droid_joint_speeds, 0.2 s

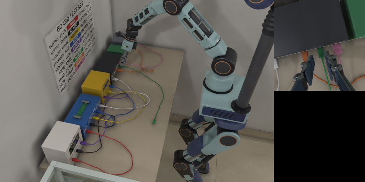R joints 8 43 -18 94 32 35 -47, 603 -189 87, 26 1 -96, 3 -100 0, 27. Torso joints 359. Base. Camera 165 1074 1074, 19 -70 -68, -96 -27 0

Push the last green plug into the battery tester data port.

[-0.05, -0.51, 0.16, 0.60, -0.15, -0.08, -0.41, 0.85, -0.001, 0.000, 0.000, 0.00]
